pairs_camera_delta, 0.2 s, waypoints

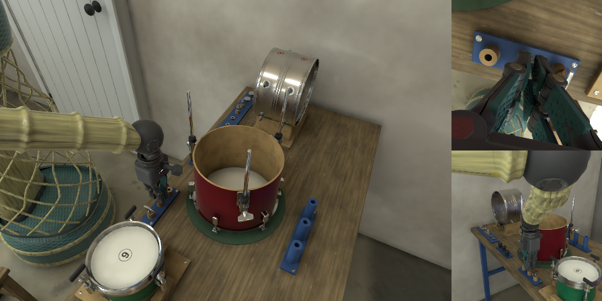R -201 129 900, -2 71 70, -47 61 -63, 5. Base. Camera 1556, 2 -71 -70

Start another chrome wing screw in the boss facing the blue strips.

position x=+1 y=-16 z=-13 rotation rx=-2.1 ry=+0.2 rz=-1.0 grip=-5 | base forward=+0 left=+0 turn_left=+0.0
